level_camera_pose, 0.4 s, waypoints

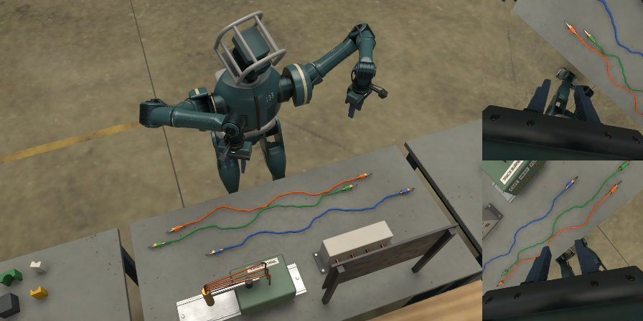R -76 1147 759, -2 99 -15, -98 1 20, 42. L 396 1170 1033, 1 100 -2, -70 0 -72, 42. Base. Camera 2363, -4 82 57, 100 5 0
R481787440498599485402501520042 L599792508501600498430500428042 B500500500

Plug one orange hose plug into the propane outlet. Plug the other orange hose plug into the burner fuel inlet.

R451811433486596477417501556042 L617826523504600499464500407042
